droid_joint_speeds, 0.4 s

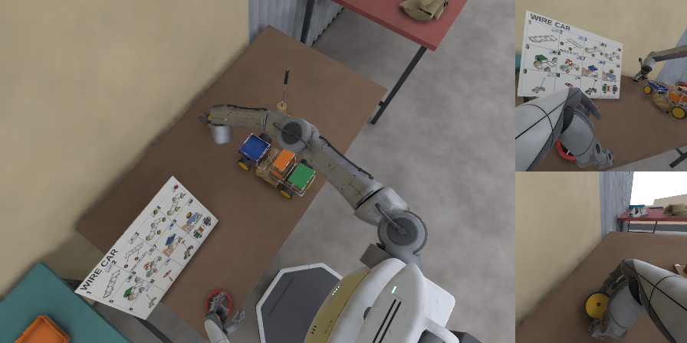R joints 75 35 -104 35 -122 49 -37, 863 -395 33, 59 5 -81, 6 -100 -2, 35, tips 12 13 134, 17 81 136, 7 48 69, -11 45 61. L joints -10 65 -25 137 -139 27 -109, 344 142 93, 0 -77 -64, -100 0 0, 39, tips 12 -13 134, 16 -89 135, 7 -47 80, -11 -43 72. Torso joints 690. Base. Camera 298 92 1204, 21 -31 -93, -81 -59 1

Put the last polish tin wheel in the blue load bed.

[0.32, 0.32, -0.13, 0.93, -0.01, 0.76, 0.75, 0.80, 0.000, -0.002, -0.002, 0.000, 0.000, 0.000, 0.000, 0.000, 0.000, 0.000, 0.003, -0.001, 0.00, 0.00, 0.00, 0.00, 0.00, 0.00, 0.00, 0.62, 0.000, 0.000, 0.000, 0.000, 0.000, 0.000, 0.000, 0.000, 0.000, 0.000, 0.000, 0.000, 0.000, 0.000, 0.000, 0.000]
